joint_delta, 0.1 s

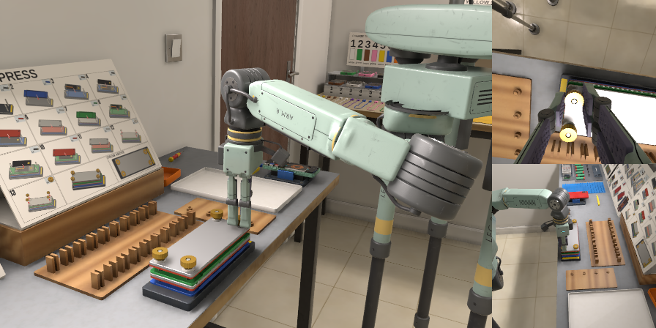R joints -46 100 70 126 70 99 148, 564 -120 934, -1 0 -100, 79 62 -1, 24. Torso joints 618. Base. Camera 1034 572 1306, -54 -78 -31, -83 56 3

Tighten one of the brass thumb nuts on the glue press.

R500499500500500501505515 B500500500
